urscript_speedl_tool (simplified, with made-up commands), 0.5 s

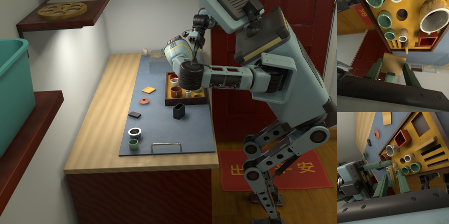R 69 755 1796, -30 71 -63, 30 70 64, 27. L 58 768 1774, 30 70 64, -90 0 43, 55. Base. Camera 931, -4 52 86, 100 7 0

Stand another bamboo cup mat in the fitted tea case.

right: speedl(in_tool([0.000, 0.000, 0.008, 0.00, 0.00, 0.00]), a=5)
right: rq_move(255)
left: speedl(in_tool([0.000, 0.000, 0.000, 0.00, 0.00, 0.00]), a=5)
left: rq_move(151)
set_base([0.000, 0.000, 0.000])
